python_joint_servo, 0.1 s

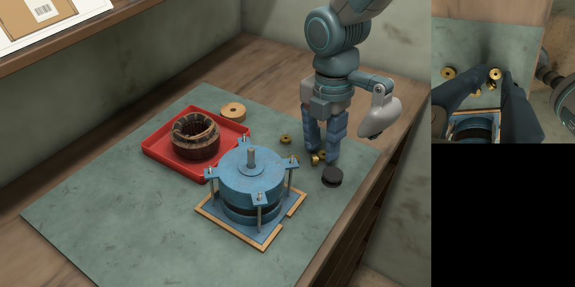R joints 47 41 105 -2 41 -100, 373 -377 41, -10 8 -99, -81 58 13, 31. Torso joints 248. Camera 412 180 545, 25 -70 -66, -96 -28 -6
arm.servo_j([0.822, 0.710, 1.834, -0.036, 0.724, -1.743])
arm.gripper.move(0.031)
torso.move(0.248)

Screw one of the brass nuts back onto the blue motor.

arm.servo_j([0.822, 0.739, 1.828, -0.037, 0.700, -1.741])
